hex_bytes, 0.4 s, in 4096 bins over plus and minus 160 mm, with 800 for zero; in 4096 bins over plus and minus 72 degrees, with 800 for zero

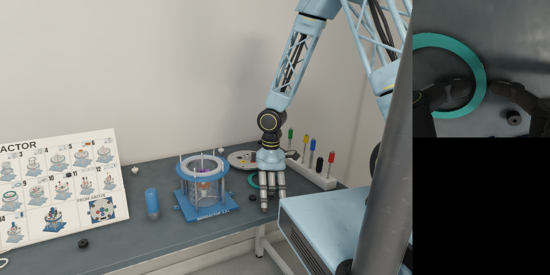R 210 532 797, 1 100 0, -9 0 -100, 27, tips 0 -27 157, 30 124 157, 0 23 159, -30 123 158. Base. Camera 535, -1 37 93, 100 4 0

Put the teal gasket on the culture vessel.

7FE800804800800800FFB8008FB77D80079884E8006C57308007A1847800800800
